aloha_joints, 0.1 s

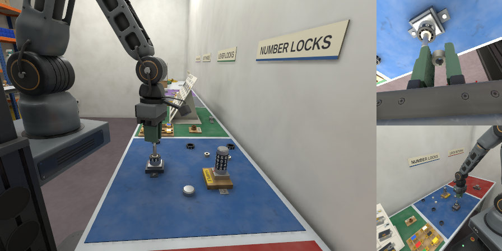R joints 84 13 136 0 31 7, 95 -309 129, 0 1 -100, -100 1 0, 19. Torso joints 529. Base. Camera -374 -503 338, 93 18 -32, 20 -98 5
[1.458, 0.234, 2.366, -0.001, 0.548, 0.126, 0.20, 0.529, 0.000, 0.000, 0.000]

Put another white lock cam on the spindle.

[1.391, 0.249, 2.355, 0.003, 0.542, -0.040, 0.00, 0.529, 0.000, 0.000, 0.000]
